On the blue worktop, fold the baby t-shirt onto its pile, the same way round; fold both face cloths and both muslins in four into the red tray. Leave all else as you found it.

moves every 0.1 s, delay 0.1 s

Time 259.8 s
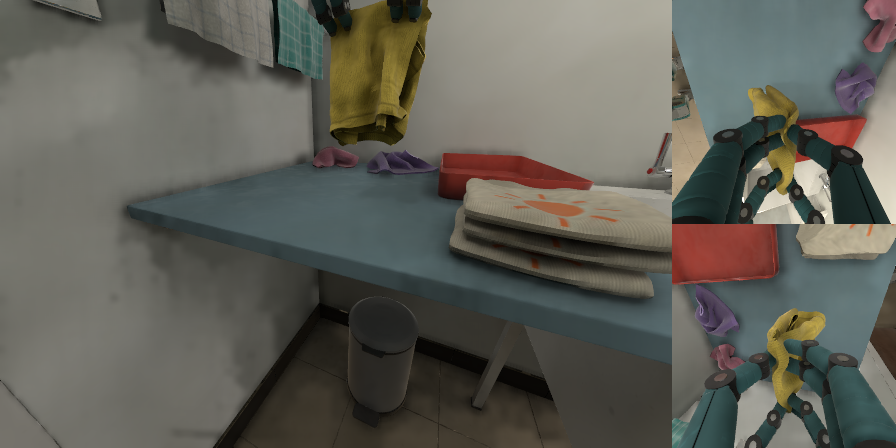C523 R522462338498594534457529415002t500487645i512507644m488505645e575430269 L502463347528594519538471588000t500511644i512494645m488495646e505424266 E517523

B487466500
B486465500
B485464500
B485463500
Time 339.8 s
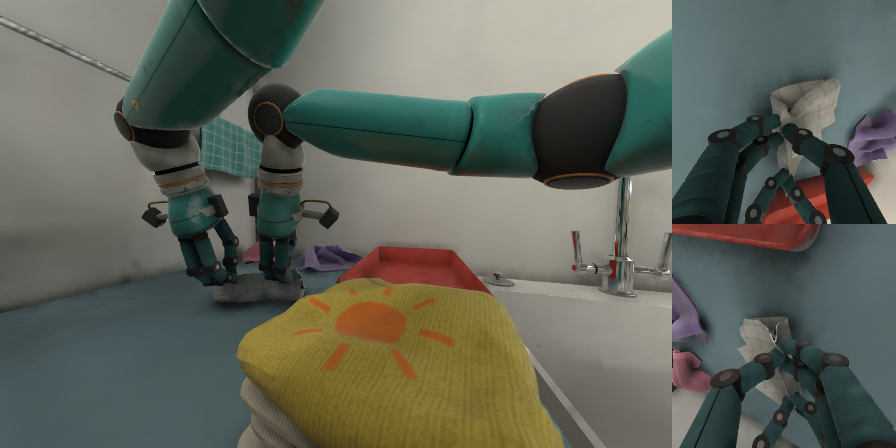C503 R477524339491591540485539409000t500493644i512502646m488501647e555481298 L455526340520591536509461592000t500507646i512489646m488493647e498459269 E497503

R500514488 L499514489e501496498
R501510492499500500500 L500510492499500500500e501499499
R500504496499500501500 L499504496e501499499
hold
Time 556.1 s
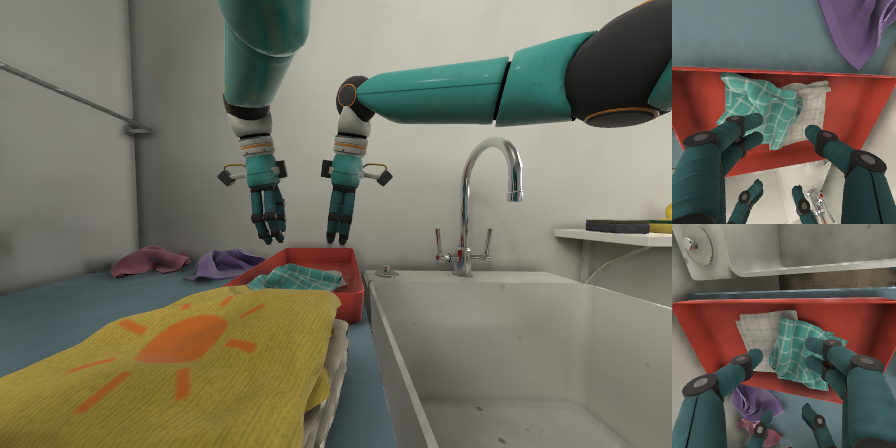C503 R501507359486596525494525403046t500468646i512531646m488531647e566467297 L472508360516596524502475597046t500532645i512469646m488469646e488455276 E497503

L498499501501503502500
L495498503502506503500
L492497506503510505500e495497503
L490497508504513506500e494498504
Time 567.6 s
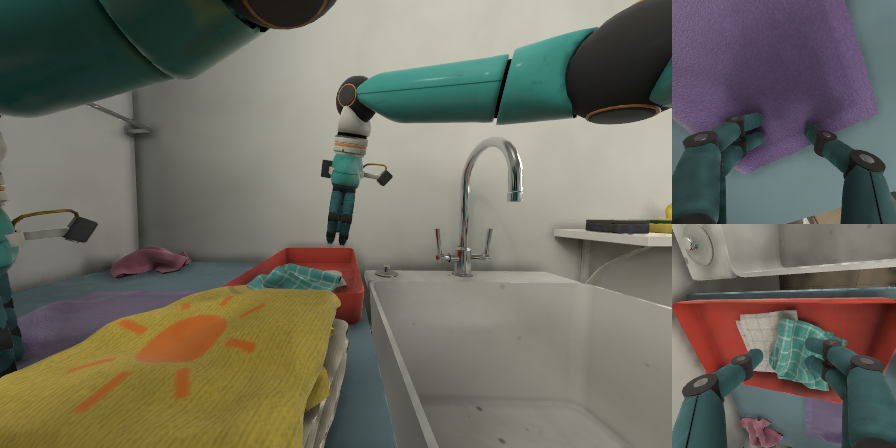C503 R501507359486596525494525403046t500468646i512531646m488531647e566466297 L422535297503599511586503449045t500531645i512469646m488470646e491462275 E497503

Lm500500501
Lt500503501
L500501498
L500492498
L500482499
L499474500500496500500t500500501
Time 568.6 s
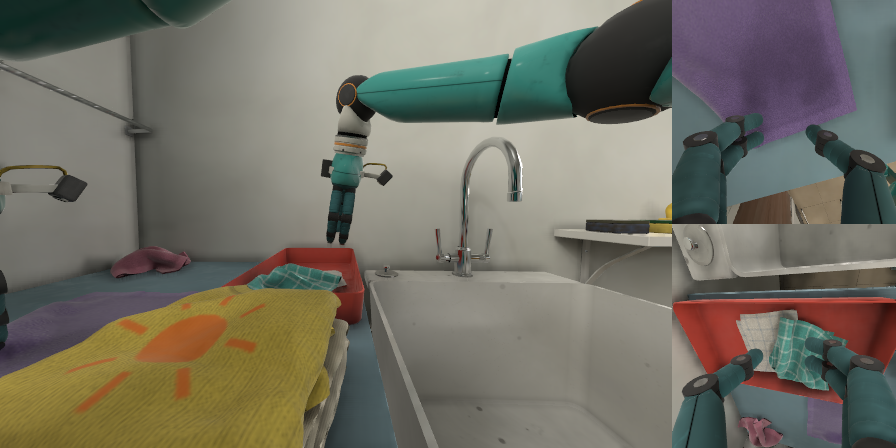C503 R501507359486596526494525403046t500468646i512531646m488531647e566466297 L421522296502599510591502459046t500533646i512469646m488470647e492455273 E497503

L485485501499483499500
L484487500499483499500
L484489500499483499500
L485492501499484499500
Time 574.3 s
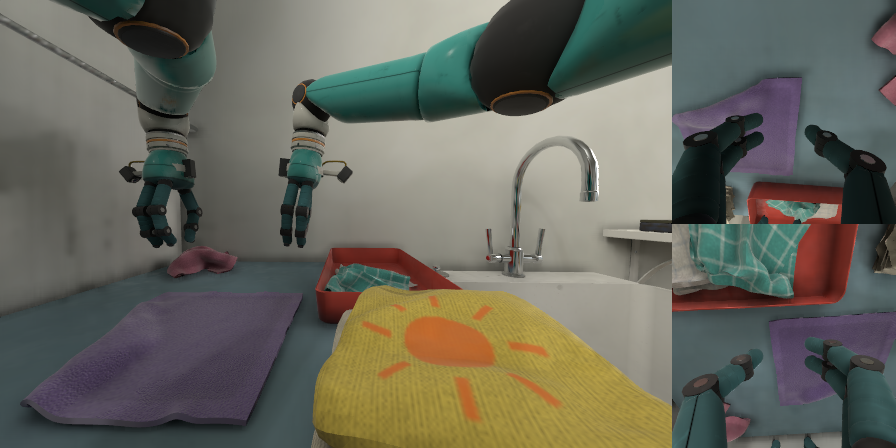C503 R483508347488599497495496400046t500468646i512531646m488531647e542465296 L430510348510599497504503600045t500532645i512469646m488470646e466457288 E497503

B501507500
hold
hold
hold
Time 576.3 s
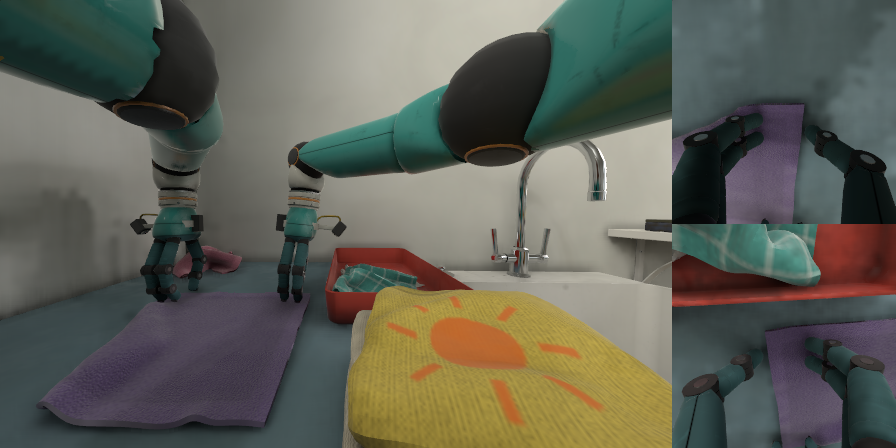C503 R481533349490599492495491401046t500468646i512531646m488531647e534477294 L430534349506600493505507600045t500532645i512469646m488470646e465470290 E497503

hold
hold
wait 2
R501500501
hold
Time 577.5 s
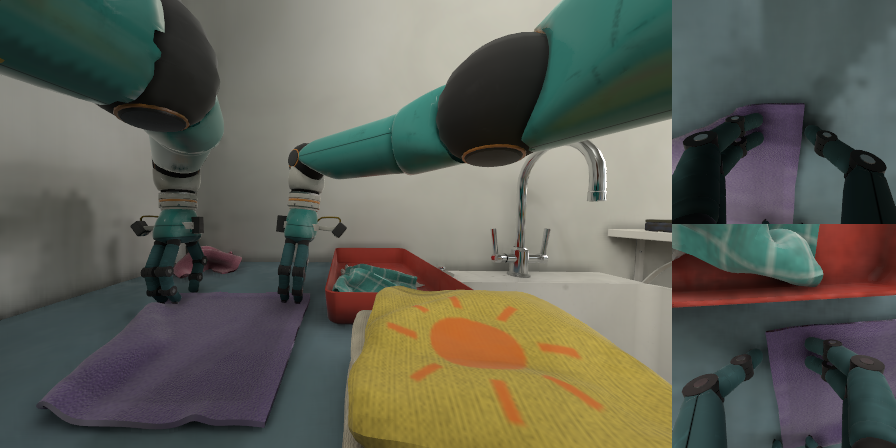C503 R481533349490599492495491400046t500468646i512531646m488531647e533477294 L430535349506600493505507600045t500532645i512469646m488470646e465471290 E497503

hold
R500500500
hold
R500501500 Li500501500
R500502500 L500502500
hold
L500502500499500500500i500500501
hold
Rt500501500 Lt500500501
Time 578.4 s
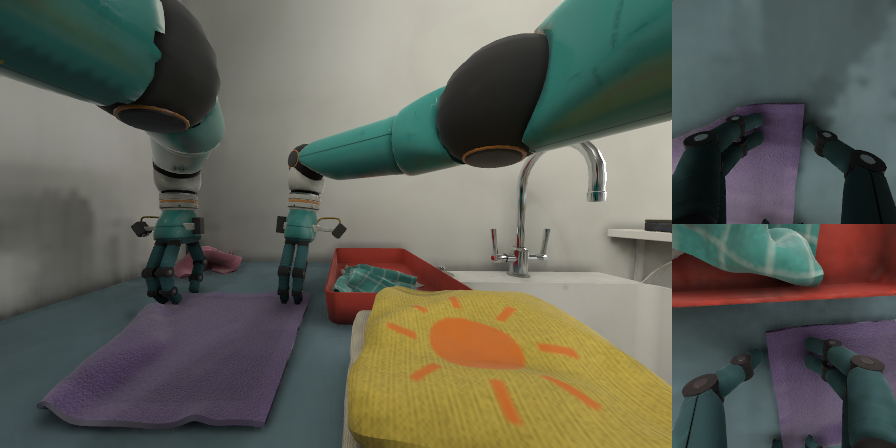C503 R481534349490599492495492400045t500468645i512530646m488531647e533477294 L430535350506600493505507600045t500532645i512469646m488470646e465471290 E497503

Ri500500501
Rt500505500i500496500m500495500 Lt500495500i500506499m500504500
Li500506500
Rt500505500i500495500m500495500 Lt500494500m500504501
Rt500505500i500495500m500495500 Lt500495500i500505500m500504500
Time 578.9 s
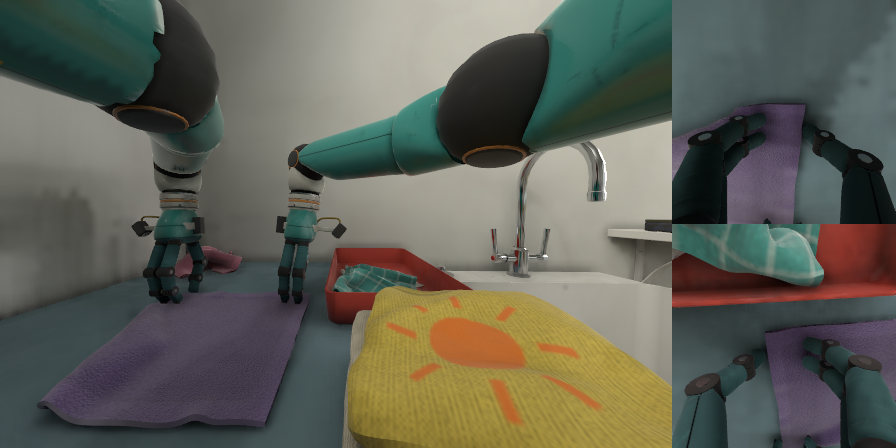C503 R481534349490599492495492400039t500471645i512528646m488527647e533477294 L430535350506600493505507600039t500529645i512473647m488473646e465471290 E497503

Rt500505500i500495500m500495500 Lt500495500i500506500m500505500
Rt500505500i500495500m500495500 Lt500495500m500506500
Rt500505500i500495500m500495500 Lt500495500i500506500m500505500
Rt500505500i500495500m500495500 Lt500495500i500506500m500505500
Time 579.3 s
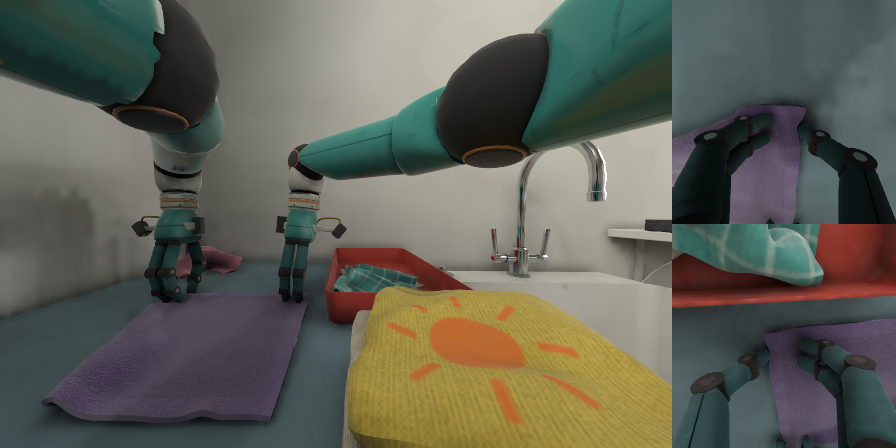C503 R481534349490599492495492400030t500476645i512524647m488522647e533477294 L430535349506600493505507600029t500524646i512478647m488477647e465471290 E497503

Rt500505500i500495500m500495500 Lt500495500i500506500m500505500
Rt500505500i500495500m500495500 Lt500495500i500506500m500505500
Rt500505500i500495500m500495500 Lt500495500i500506500m500505500
Rt500505500i500495500m500495500 Lt500495500i500506500m500505500
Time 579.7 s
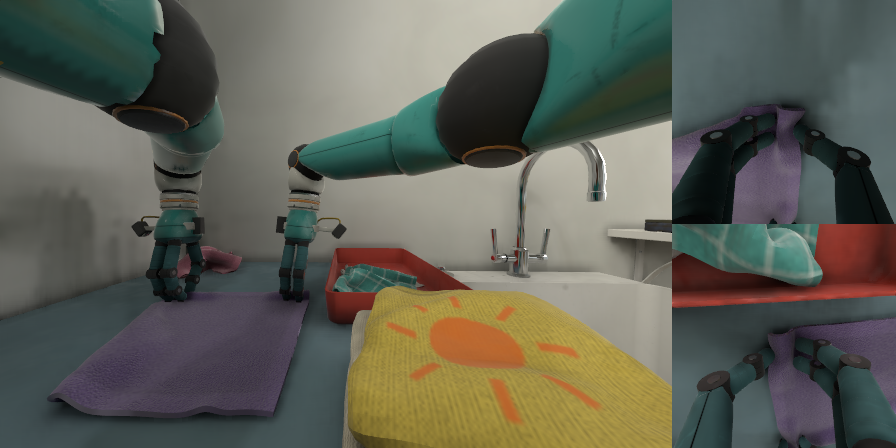C503 R481534349490599492495491400019t500482645i512519647m488517647e533477294 L430535349506600492505507600019t500518646i512483647m488483647e465471290 E497503

Rt500505500i500495500m500495500 Lt500495500i500506500m500505500
Rt500505500i500495500m500495500 Lt500495500i500506500m500506500
Rt500505500i500495500m500495500 Lt500495500i500506500m500506500
Rt500505500i500495500m500494500 Lt500494500i500506500m500506500
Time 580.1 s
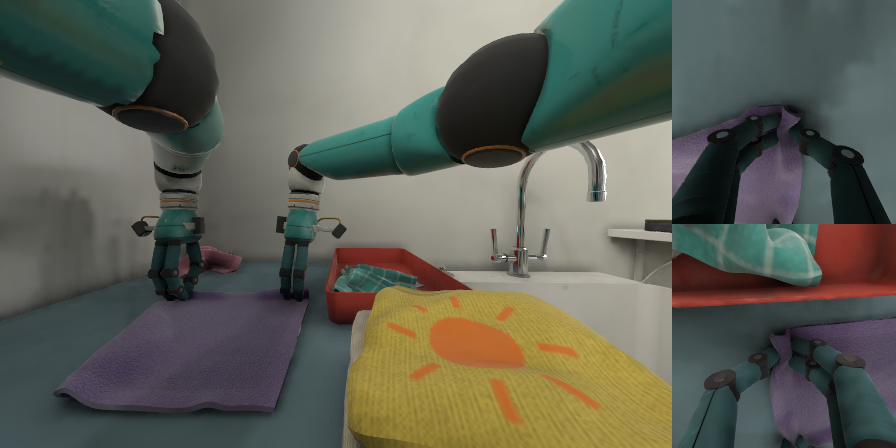C503 R481534349490599492495491401009t500487646i512515647m488512647e533477294 L430535349506600492505508600008t500513646i512488647m488488647e465471290 E497503

Rt500506500i500494500m500494500 Lt500494499i500501499m500506499
Rt500506499m500493499 Lt500493499i500501499m500507499
Rt500507499i500498499m500492499 Lt500498499m500507499
Rt500502499m500491499 Lm500507499
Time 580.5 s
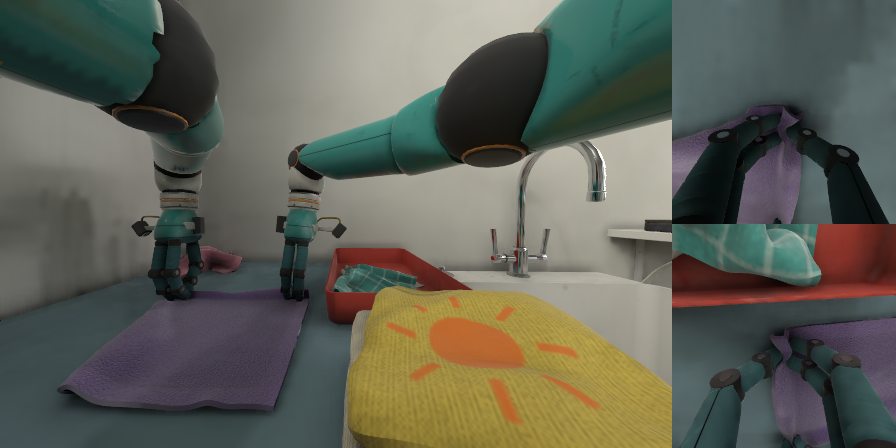C503 R481533349490599492495491401005t500490647i512514648m488509648e533477294 L430535349506600492505507600005t500511647i512488647m488491648e465471290 E497503

Rt500503499i500496499m500496498 Lt500491496i500506498m500507497
Rt500514493i500487496m500487494 Lt500479489i500514494m500515492
Rt500526486i500479492m500479489 Lt500469482i500522489m500522487
Rt500532479i500474487m500473484 L499503501t500469480i500524488m500523486
Rt500529481i500477488m500474485 Lt500470481i500522489m500522487
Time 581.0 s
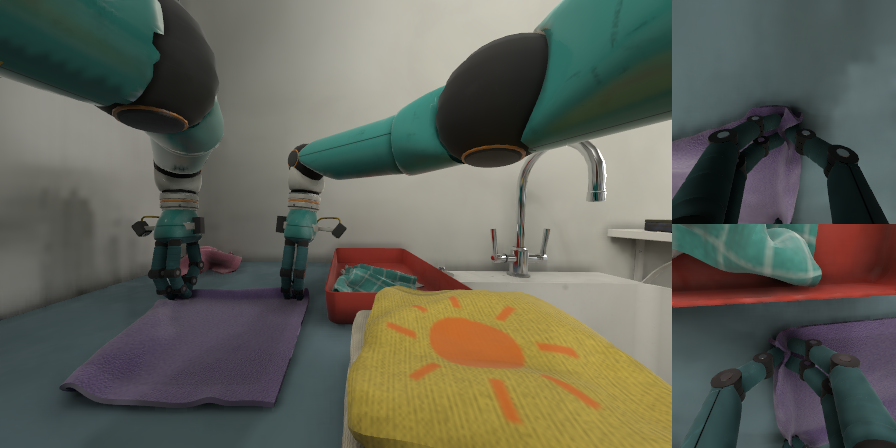C503 R481533349490599492495491401000t500493645i512510646m488507648e533477294 L430535349506600492505507600000t500509645i512491645m488494646e465471290 E497503

Li500519491m500522488
hold
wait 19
R500497499501500500500 L499497501501500500500
R500490498502501500500 L499490501502501500500
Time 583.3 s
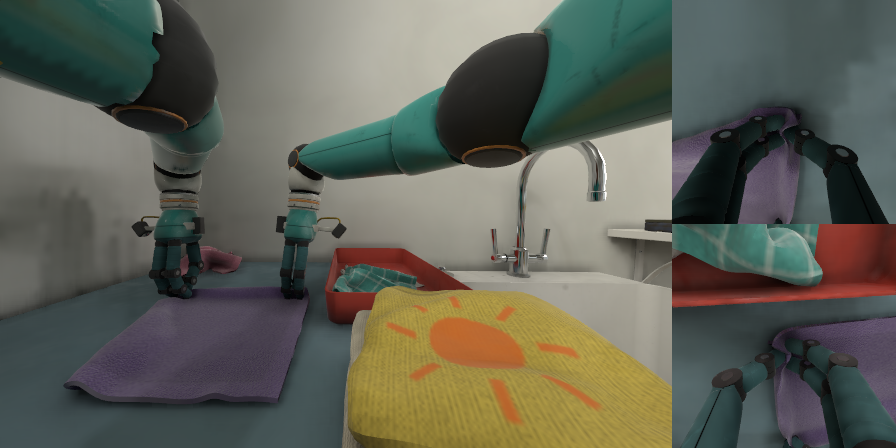C503 R481533349490599492495492400000t500494645i512509646m488507648e533477294 L430535350506600493505507600000t500508645i512493644m488495646e464471290 E497503

R501482496503501501500 L499481501502501499500
R501476494504502501500 L499475500503501499500
R500474493503502501500e518487504 L499474499503502499500
R499473493503501501500 L499474498502502499500
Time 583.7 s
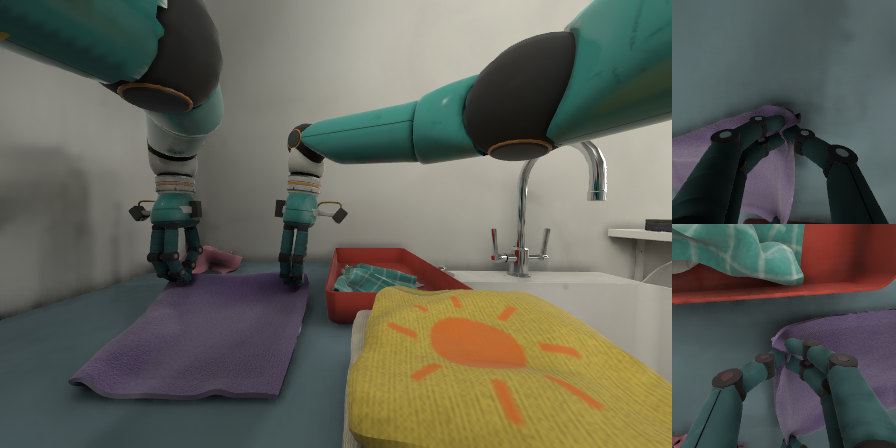C503 R481523346488599498493497400000t500494645i512509646m488507648e542473297 L430525350507600497507502600000t500508645i512493644m488495646e466466289 E497503

R499474493502501500500 L498474497502501499500e502482497
R499474493502501500500i500479489 L498473496
R499474493 L499473494502501500500
R498476492501501500500 L498475492
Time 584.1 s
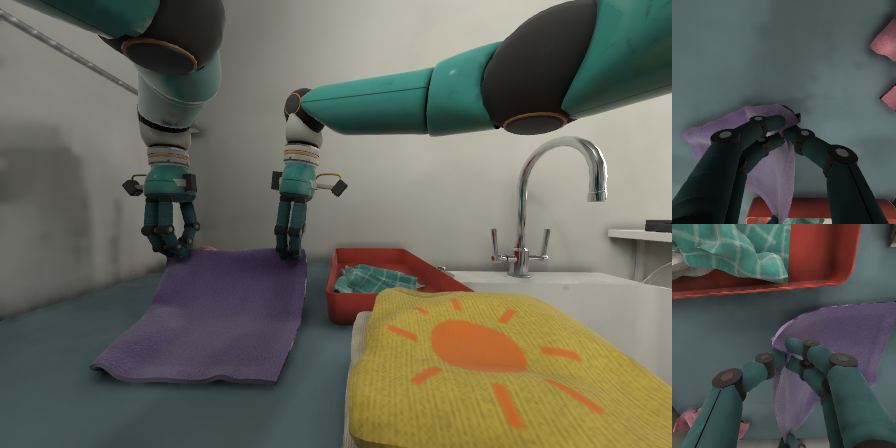C503 R480513344488599501491500400000t500494645i512509646m488507648e545469297 L430515348508600499508500600000t500508645i512493644m488495646e467460288 E497503

R498473493 L498474493501500500500
R498473493501501500500 L498474493502500500500
R497474493502501499500 L498474493502501500500
R497475492502501499500 L498474494e500484496
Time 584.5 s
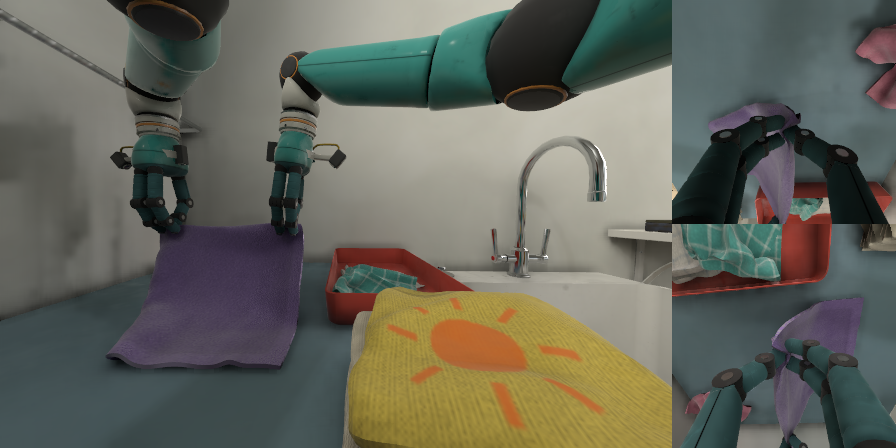C503 R479502341488599503490502401000t500494645i512509646m488507648e546463297 L429503345508600502509497600000t500508645i512493644m488495646e469455286 E497503

R497475493502501500500 L496475495501501500500e498482496
R496474493502502500500 L496475495502502499500e498484496
R496473493502502500500 L496474494502502499500
R495474493502502500500 L496474495502501500500
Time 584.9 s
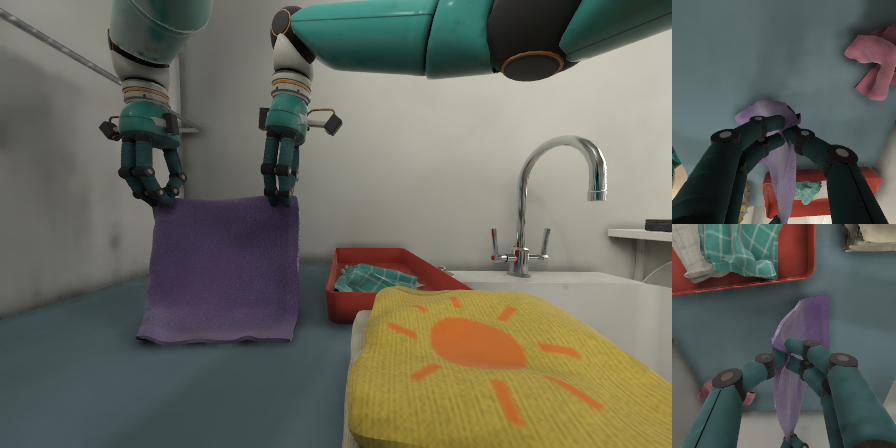C503 R478489337489599507488506401000t500494645i512509646m488507648e544455295 L427490343509599505512494599000t500508645i512493644m488495646e469446284 E497503

R495475493502502500500 L496474496502501500500
R495475493502501499500 L496474496502501500500
R495474494502501499500e492482493 L495474497502502500500
R495473495503502500500e493481493 L495474498502502500500
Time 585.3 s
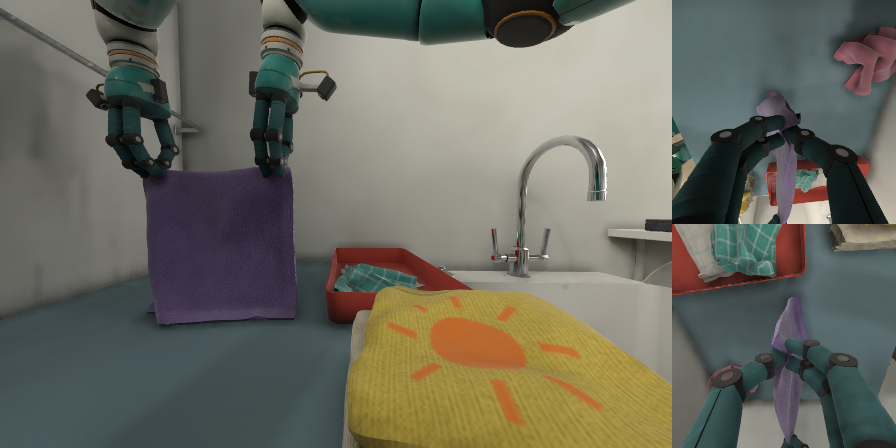C503 R475477334490599510486509401000t500494645i512509646m488507648e541448293 L425479341509599508514491599000t500508645i512493644m488495646e467441283 E497503

R495473496503502500500e492481492 L495474499503502499500e492479494
R495473496503502499500 L496474499504501499500e492477492
R495474497504502499500 L495474499504501499500e491479492
R495474497504502500500 L495474500503502500500
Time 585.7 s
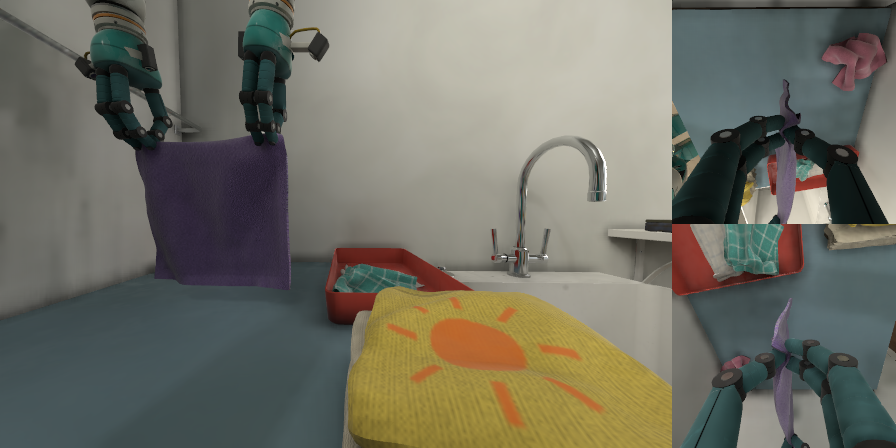C503 R473466333491598516483514403000t500494645i512509646m488507648e537440289 L423467341511599513516486598000t500508645i512494644m488495646e463432280 E497503

R495475497503502500500 L495475500503502500500
R495472497504502499500 L496473500504502499500
R496478498503502499500 L497479500503501499500
R497485499502502500500 L497485500502501500500
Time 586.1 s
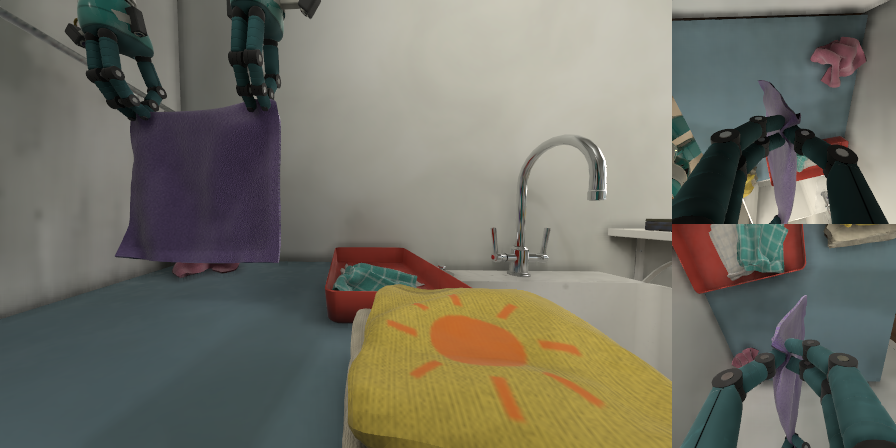C503 R471455332492598520480519404000t500494645i512509645m488507648e531433284 L421456341512598517518481597000t500508645i512494644m488495646e459427278 E497503

R498493500
R500498500501500500500 L499498500
L500500500
hold
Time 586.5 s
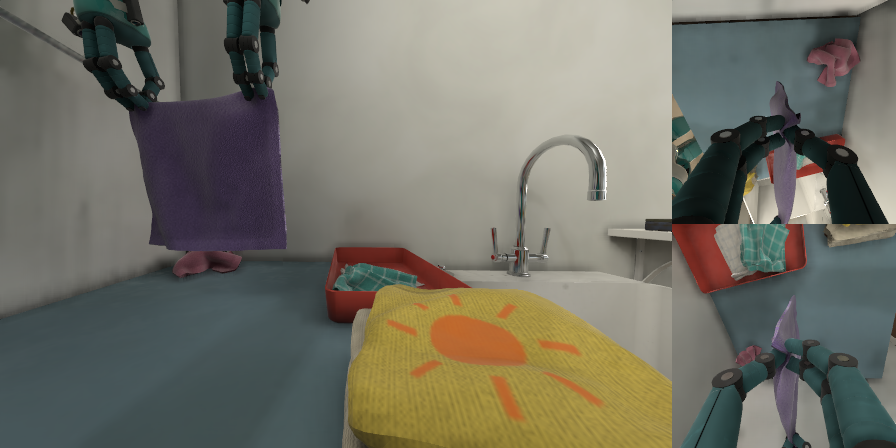C503 R471453331492597522479520404000t500494645i512509645m488507648e530432283 L421454341512598518519480596000t500508645i512494644m488495646e458426278 E497503

L500500500
hold
hold
hold
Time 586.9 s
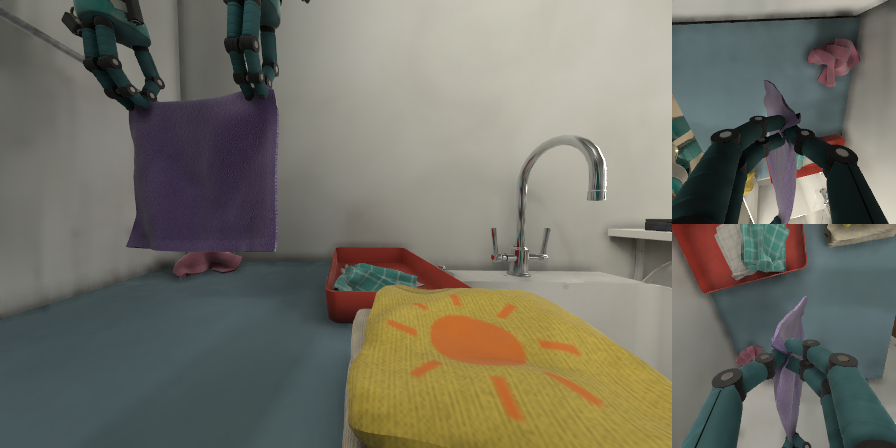C503 R471453332492597522479520404000t500494645i512509645m488507648e531432283 L421454341512598518519480596000t500508645i512494644m488495646e458426278 E497503

hold
hold
hold
hold
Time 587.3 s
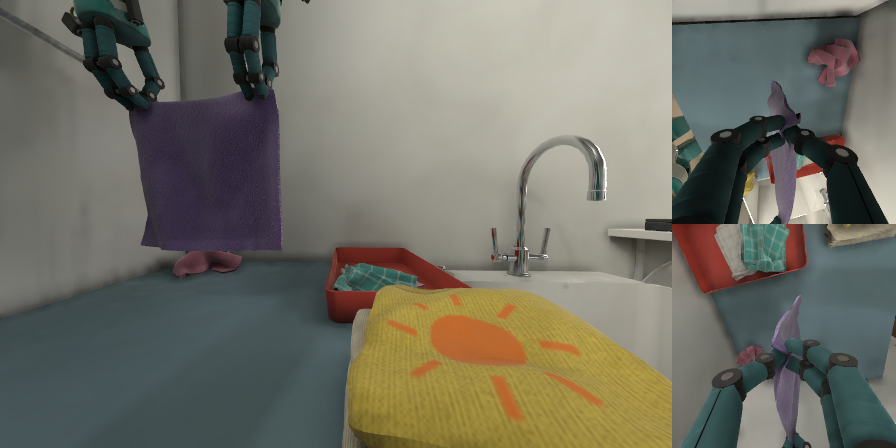C503 R471453332492597522479520404000t500494645i512509645m488507648e531432283 L421454341512598518519480596000t500508645i512494644m488495646e458426278 E497503

hold
hold
hold
hold
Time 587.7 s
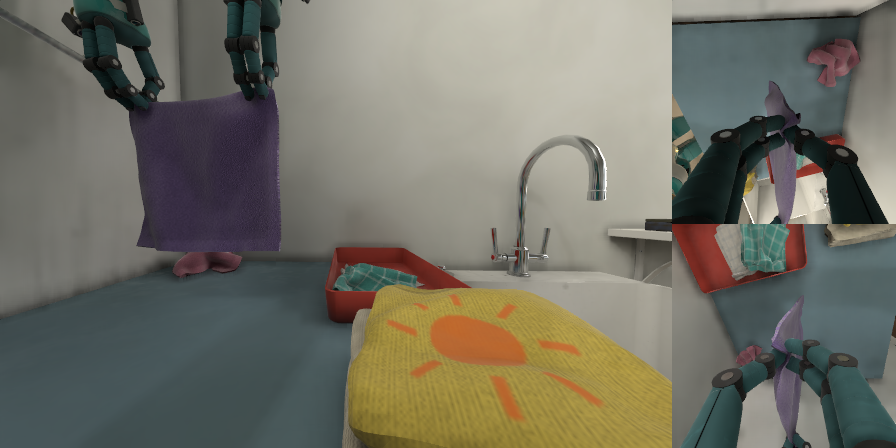C503 R471453332492597522479520404000t500494645i512509645m488507648e531432283 L421454341512598518519480596000t500508645i512494644m488495646e458426278 E497503

hold
hold
hold
hold
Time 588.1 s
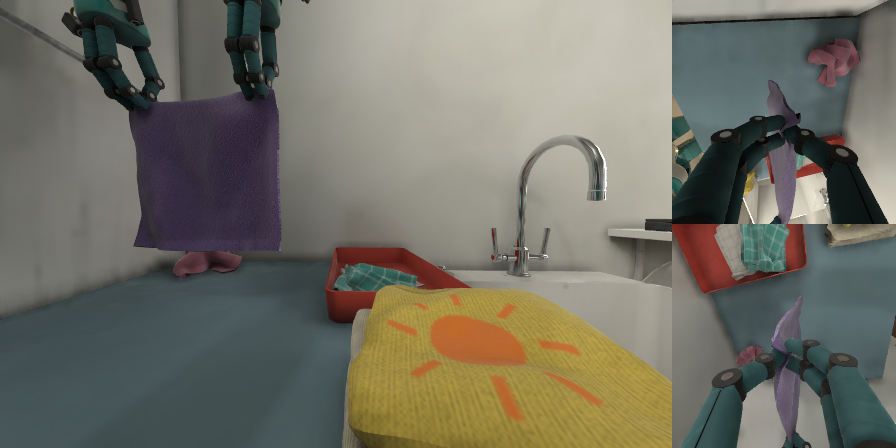C503 R471453332492597522479520404000t500494645i512509645m488507648e531432283 L421454341512598518519480596000t500508645i512494644m488495646e458426278 E497503

hold
hold
hold
hold
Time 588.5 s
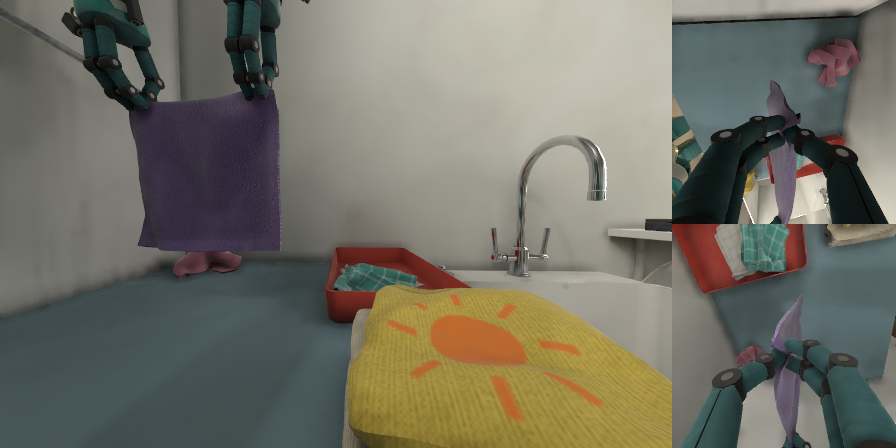C503 R471453332492597522479520404000t500494645i512509645m488507648e531432283 L421454341512598518519480596000t500508645i512494644m488495646e458426278 E497503

hold
hold
hold
hold
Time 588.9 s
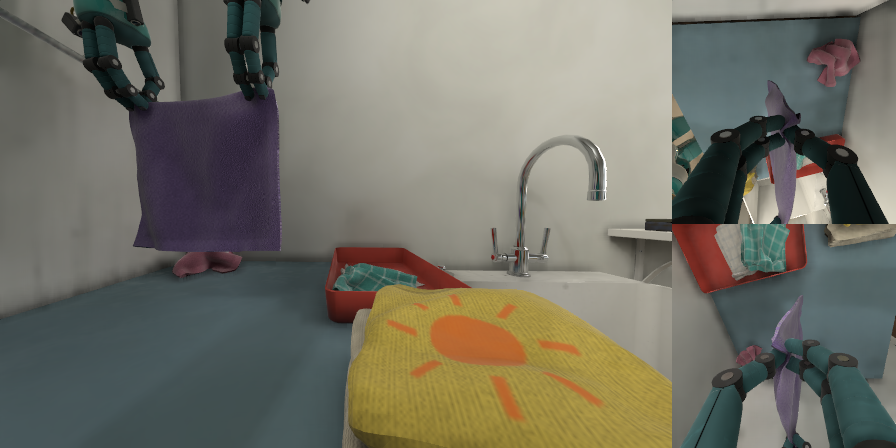C503 R471453332492597522479520404000t500494645i512509645m488507648e531432283 L421454341512598518519480596000t500508645i512494644m488495646e458426278 E497503

hold
hold
hold
hold
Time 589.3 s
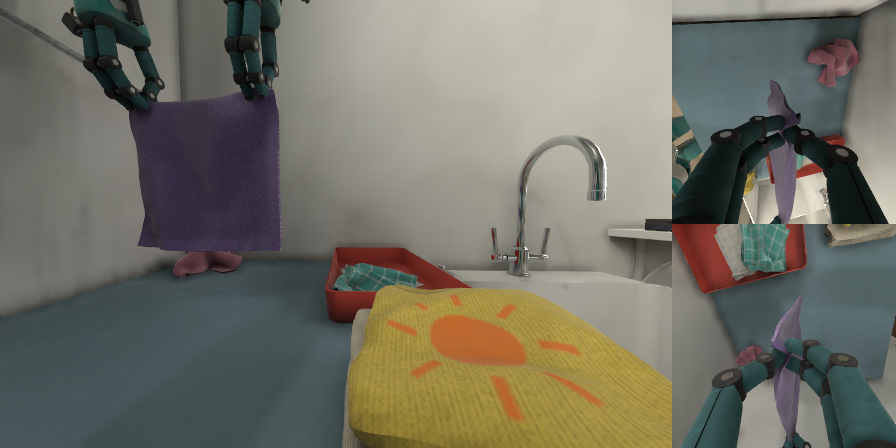C503 R471453332492597522479520404000t500494645i512509645m488507648e531432283 L421454341512598518519480596000t500508645i512494644m488495646e458426278 E497503

hold
hold
hold
hold
